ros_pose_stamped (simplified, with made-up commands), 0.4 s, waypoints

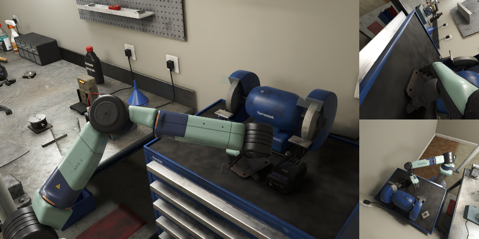R 285 579 15, 7 37 -93, -97 25 3, 96, tips 15 -9 124, 21 104 125, 4 104 126, -13 104 122, -28 102 103. Camera 738 -102 679, -63 59 -51, 72 69 -8
pose: {position: {x: 0.2851, y: 0.5786, z: 0.0147}, orientation: {x: -0.600, y: 0.776, z: 0.128, w: 0.142}}
gripper: {position: 0.0960}
thumb: {thumb_x: 0.0149, thumb_y: -0.0095, thumb_z: 0.1236}
index: {index_x: 0.0207, index_y: 0.1036, index_z: 0.1249}
middle: {middle_x: 0.0036, middle_y: 0.1038, middle_z: 0.1255}
ring: {ring_x: -0.0126, ring_y: 0.1039, ring_z: 0.1219}
little: {little_x: -0.0279, little_y: 0.1021, little_z: 0.1035}

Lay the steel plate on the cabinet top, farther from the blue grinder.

pose: {position: {x: 0.2868, y: 0.5964, z: 0.0144}, orientation: {x: -0.626, y: 0.780, z: 0.007, w: 0.007}}
thumb: {thumb_x: 0.0150, thumb_y: -0.0103, thumb_z: 0.1239}
index: {index_x: 0.0207, index_y: 0.1039, index_z: 0.1250}
middle: {middle_x: 0.0036, middle_y: 0.1036, middle_z: 0.1256}
ring: {ring_x: -0.0126, ring_y: 0.1041, ring_z: 0.1218}
little: {little_x: -0.0278, little_y: 0.1024, little_z: 0.1038}
